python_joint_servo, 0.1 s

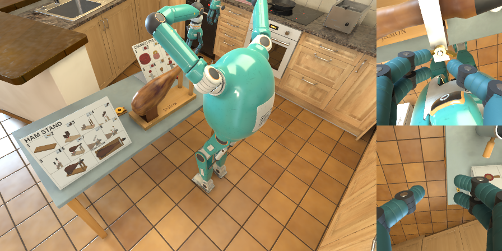R joints 126 75 -117 68 -58 89 101, 517 -419 1142, 3 2 -100, 2 100 2, 34, tips 0 -26 145, 12 25 147, -12 25 147. L joints 129 46 -83 110 -55 84 -20, 312 6 1139, -1 0 -100, -31 -95 0, 18, tips 0 18 145, 12 -17 147, -12 -17 146. Torso joints 482. Base. Camera -448 884 1788, 44 -50 -75, -72 -69 5
right.servo_j([2.205, 1.314, -2.040, 1.186, -1.009, 1.552, 1.761])
right.gripper.move(0.034)
right.move_thumb(0.000, -0.026, 0.145)
right.move_index(0.012, 0.025, 0.147)
right.move_middle(-0.012, 0.025, 0.147)
left.servo_j([2.250, 0.806, -1.443, 1.921, -0.959, 1.460, -0.341])
left.gripper.move(0.018)
left.move_thumb(0.000, 0.018, 0.145)
left.move_index(0.012, -0.017, 0.147)
left.move_middle(-0.012, -0.017, 0.146)
torso.move(0.482)
base.move(0.000, 0.000, 0.000)

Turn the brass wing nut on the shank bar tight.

right.servo_j([2.207, 1.315, -2.039, 1.188, -1.010, 1.553, 1.762])
right.move_thumb(0.000, -0.027, 0.145)
right.move_index(0.012, 0.025, 0.146)
left.servo_j([2.319, 0.809, -1.526, 1.919, -0.913, 1.398, 0.108])
